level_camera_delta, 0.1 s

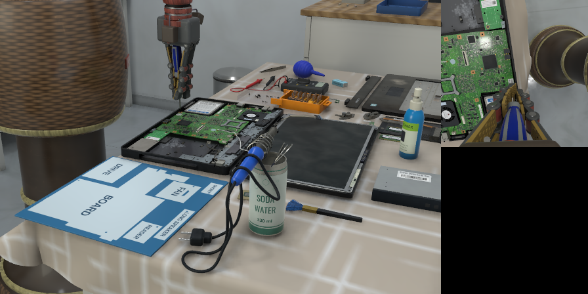R -97 391 1276, -1 100 0, -88 -1 48, 11. Base. Camera 457, 0 39 92, 100 -1 0

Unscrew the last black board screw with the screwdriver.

R500501500500500500491 B500500500
